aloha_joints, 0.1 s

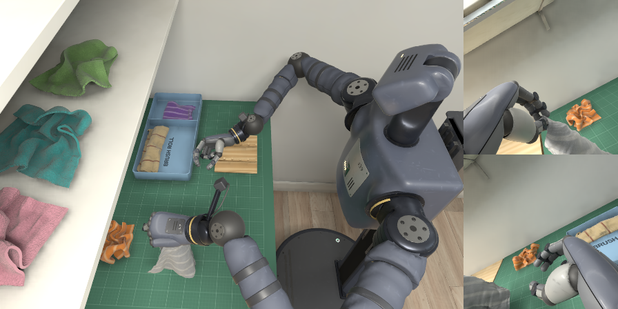R joints 60 62 -85 119 -13 -27 164, 552 -117 964, 32 88 -34, 94 -34 0, 23, tips 15 28 124, 23 66 125, 6 66 125, -10 40 66, -21 39 60. L joints 88 57 -76 113 48 -61 66, 617 193 1101, 37 -21 -91, -93 0 -38, 0, tips 16 -44 122, 24 -55 124, 6 -54 124, -10 -43 56, -22 -42 51. Torso joints 675. Base. Camera 427 546 1840, 3 -63 -78, -100 -5 0
[1.529, 0.992, -1.324, 1.980, 0.841, -1.056, 1.159, 0.00, 0.016, -0.044, 0.122, 0.024, -0.055, 0.124, 0.006, -0.054, 0.124, -0.010, -0.043, 0.056, -0.022, -0.042, 0.051, 1.041, 1.085, -1.489, 2.082, -0.224, -0.472, 2.859, 0.24, 0.015, 0.028, 0.124, 0.023, 0.066, 0.125, 0.006, 0.066, 0.125, -0.010, 0.040, 0.066, -0.021, 0.039, 0.060, 0.675, 0.000, 0.000, 0.000]

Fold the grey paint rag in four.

[1.482, 1.034, -1.329, 2.026, 0.767, -1.051, 1.216, 0.00, 0.016, -0.049, 0.120, 0.023, -0.052, 0.123, 0.006, -0.051, 0.123, -0.010, -0.042, 0.056, -0.022, -0.041, 0.051, 1.041, 1.085, -1.489, 2.083, -0.224, -0.472, 2.860, 0.25, 0.015, 0.028, 0.124, 0.023, 0.066, 0.125, 0.006, 0.066, 0.125, -0.010, 0.040, 0.066, -0.021, 0.039, 0.060, 0.675, 0.000, 0.000, 0.000]
